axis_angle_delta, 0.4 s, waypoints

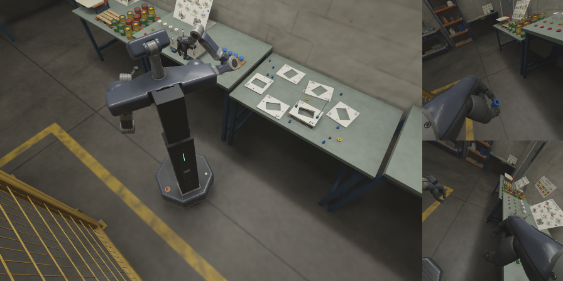R 369 -222 1185, -5 17 -98, 97 26 0, 19, tips 15 23 125, 15 71 125, 7 44 74, -10 40 66, -21 39 60. L 478 144 962, 16 -31 -94, -88 -47 0, 5, tips 15 -31 125, 16 -59 126, 7 -44 68, -10 -42 60, -22 -40 54. Base. Camera -849 110 2105, 49 -22 -84, -40 -91 0

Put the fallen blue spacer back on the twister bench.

right position: -0.1 0.0 0.0; rotation: -0.35 -0.93 -0.07 0.1
left position: -0.1 0.0 0.1; rotation: -0.07 -0.99 0.07 0.1; gripper: 0.0; thumb: 0.1 -0.6 -0.1; index: 0.1 0.6 -0.2; middle: 0.0 0.0 0.0; ring: 0.0 0.0 0.0; little: 0.1 0.0 0.0
base: 0.0 -4.7 -15.2
